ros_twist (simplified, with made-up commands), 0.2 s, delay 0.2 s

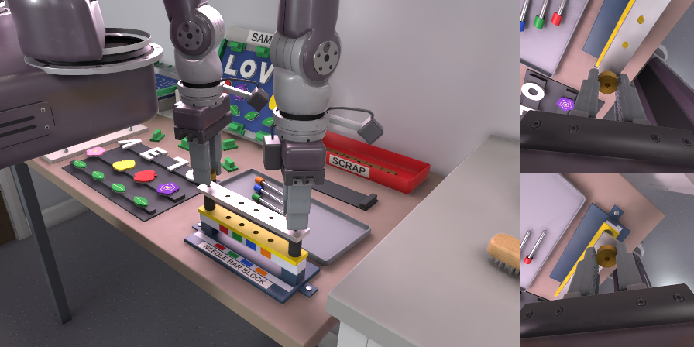R 252 -307 906, 0 1 -100, -69 -72 0, 26. L 252 -125 907, 0 0 -100, -95 -32 0, 24. Base. Camera -152 -597 1239, 66 58 -48, 66 -75 1

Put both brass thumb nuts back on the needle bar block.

right_twist: {linear: {x: 0.003, y: 0.002, z: -0.023}, angular: {x: 0.00, y: 0.00, z: 0.00}}
right_gripper: {position: 0.020}
left_twist: {linear: {x: 0.004, y: -0.002, z: -0.021}, angular: {x: -0.01, y: 0.00, z: 0.02}}
left_gripper: {position: 0.020}
cmd_vel: {linear: {x: 0.000, y: 0.000}, angular: {z: 0.00}}
